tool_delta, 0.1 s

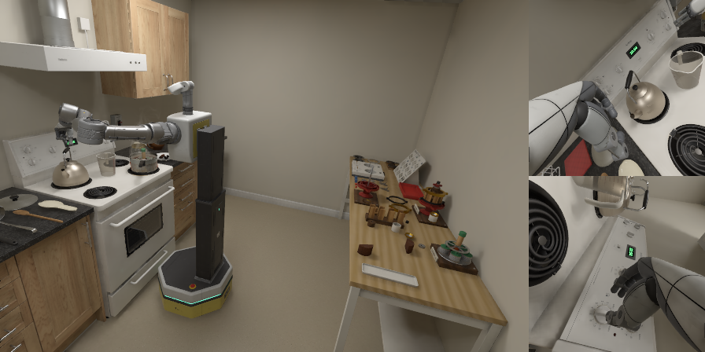R -1159 685 2217, -84 45 30, -39 -13 -91, 34, tips 14 26 134, 26 75 135, 7 77 136, -11 44 71. L -1073 530 1550, 0 100 0, 84 0 -55, 17, tips 16 -28 122, 18 -74 124, 7 -47 80, -11 -44 71. Base. Camera 1772, 3 37 93, 100 -9 0

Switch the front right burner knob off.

R505500452502499492499t500499501i500500500m500499500r500500500 L500500500t500499501i500500500m500500500r500500500 B500500500
